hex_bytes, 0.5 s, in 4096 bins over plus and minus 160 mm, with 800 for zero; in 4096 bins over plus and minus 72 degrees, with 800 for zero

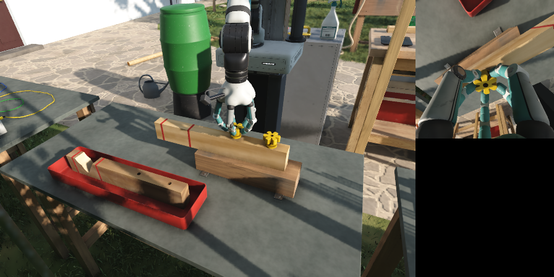R 60 406 655, 0 100 0, 40 0 91, 39, tips 0 -24 146, 27 -9 146, 18 25 147, -17 24 147, -24 -8 146. Base. Camera 584, -3 56 83, 100 6 0

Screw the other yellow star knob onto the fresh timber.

8067F48098017F4CF4D848007F080E8008008007F08078038117F7800800800800800800800
